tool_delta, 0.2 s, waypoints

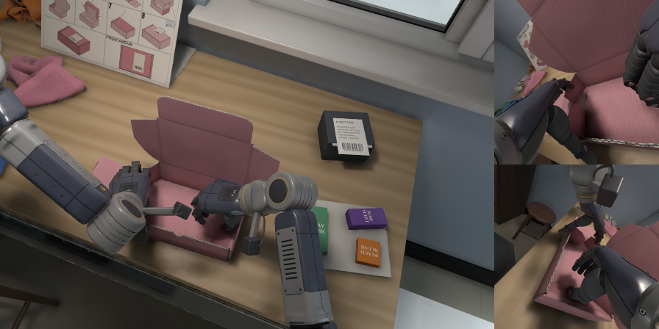R -13 744 364, -10 99 4, -93 -11 36, 33, tips 14 20 125, 21 68 125, 4 69 125, -13 69 122, -28 71 109. L -163 757 405, -1 99 12, 14 12 -98, 96, tips 15 30 113, 24 -119 115, 4 -125 113, -12 -123 111, -29 -118 91. Base. Camera 807, 7 82 57, 100 -8 0

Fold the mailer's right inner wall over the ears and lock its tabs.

R495500484491499501515t502488501i501501500r500500500l500500500 L501497500500499499500t500501500i495491494m500502500r500499499l500498498 B500500500
